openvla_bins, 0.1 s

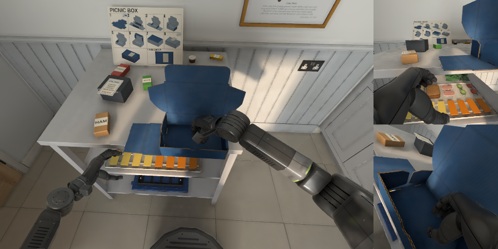R 46 48 694, -12 60 79, -46 -74 49, 30, tips 15 24 124, 21 69 125, 4 69 125, -12 69 122, -27 72 109. L -275 165 716, 59 15 79, 18 93 -31, 80, tips 15 1 125, 21 -94 126, 4 -94 126, -13 -94 121, -27 -92 108. Base. Head 3 51. Camera 1474, 0 -63 -78

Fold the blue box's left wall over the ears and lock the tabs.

127 132 133 128 128 128 80 128 128 128 128 128 128 128 128 128 128 128 128 128 128 128 128 128 128 128 128 128 212 128 128 128 128 128 128 128 128 128 128 128 128 128 128 128 128 128 128 128 128
